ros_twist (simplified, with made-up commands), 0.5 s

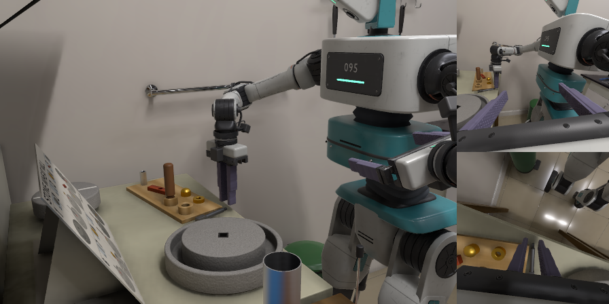R 399 -203 35, 0 0 -100, -29 96 0, 26. L 247 236 264, -25 -95 -17, -93 19 30, 128. Base. Camera 808 795 476, -37 -89 -27, -92 39 -3

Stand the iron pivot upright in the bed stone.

right_twist: {linear: {x: -0.004, y: 0.016, z: -0.043}, angular: {x: 0.00, y: 0.00, z: -0.01}}
right_gripper: {position: 0.026}
left_twist: {linear: {x: 0.000, y: 0.000, z: 0.000}, angular: {x: 0.00, y: 0.00, z: 0.00}}
left_gripper: {position: 0.128}
cmd_vel: {linear: {x: 0.000, y: 0.000}, angular: {z: 0.000}}
